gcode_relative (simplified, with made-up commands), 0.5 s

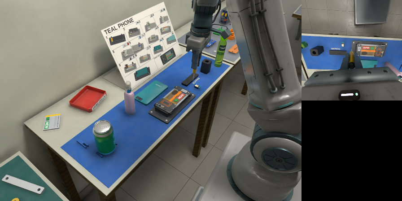R 385 -275 882, 0 1 -100, -4 100 1, 14. Base. Camera 120 431 1359, 41 -62 -67, -84 -55 0

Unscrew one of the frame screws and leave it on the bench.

G91 G1 X-2.7 Y30.4 Z-19.4 A-0.1 B0.2 C-39.5 S0.0
